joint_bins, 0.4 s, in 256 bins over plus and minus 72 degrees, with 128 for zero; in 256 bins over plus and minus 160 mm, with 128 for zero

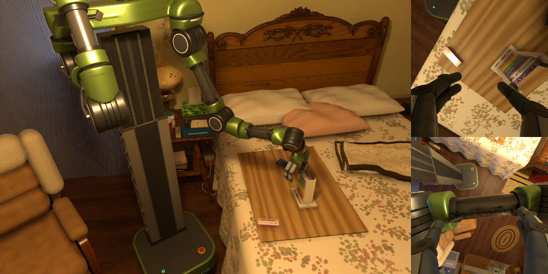R joints 0 79 129 0 111 0, 260 -221 1621, 0 0 -100, 100 0 0, 126, tips 0 -75 146, 12 74 147, -12 74 147. L joints 26 17 80 -35 -86 -110, 511 487 987, -2 -7 -100, -13 99 -6, 63, tips 0 40 145, 12 -40 147, -12 -40 147. Torso joints 817. Base. Camera 1205 -311 1881, -74 38 -55, 49 87 -7

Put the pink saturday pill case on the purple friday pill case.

128 128 128 128 128 128 255 128 128 128 128 128 128 128 128 128 110 132 102 135 107 198 129 128 128 128 128 128 128 128 128 128 128 128 128 128
